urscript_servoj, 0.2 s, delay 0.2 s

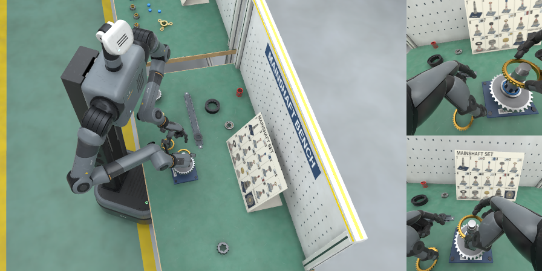R joints -14 40 -41 127 22 -45 46, 364 -53 170, -19 50 -84, 97 22 -8, 35, tips 18 14 120, 27 86 120, 6 45 64, -14 43 57. L joints 4 38 -84 116 -30 -84 146, 302 37 117, 22 -39 -89, -69 -71 14, 52, tips 16 0 123, 28 -93 125, 6 -43 75, -13 -40 66. Torso joints 860. Base. Camera 612 -867 1922, -9 48 -87, 95 30 6
servoj([-0.2406, 0.7016, -0.7194, 2.2197, 0.3789, -0.7845, 0.8088]) # right
rq_move(163) # right
set_thumb([0.018, 0.014, 0.120]) # right
set_index([0.027, 0.086, 0.120]) # right
set_middle([0.006, 0.045, 0.064]) # right
set_ring([-0.014, 0.043, 0.057]) # right
servoj([0.0632, 0.6678, -1.4624, 2.0298, -0.5170, -1.4669, 2.5514]) # left
rq_move(117) # left
set_thumb([0.016, 0.000, 0.123]) # left
set_index([0.028, -0.093, 0.125]) # left
set_middle([0.006, -0.043, 0.075]) # left
set_ring([-0.013, -0.040, 0.066]) # left
set_torso([0.860])
set_base([0.000, 0.000, 0.0000])

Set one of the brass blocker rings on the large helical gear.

servoj([-0.2319, 0.6490, -0.7579, 2.0465, 0.3728, -0.6558, 0.7542]) # right
rq_move(202) # right
set_thumb([0.021, 0.031, 0.114]) # right
set_index([0.025, 0.061, 0.115]) # right
set_middle([0.006, 0.045, 0.065]) # right
set_ring([-0.013, 0.043, 0.057]) # right
rq_move(116) # left
set_base([0.000, 0.000, 0.0003])
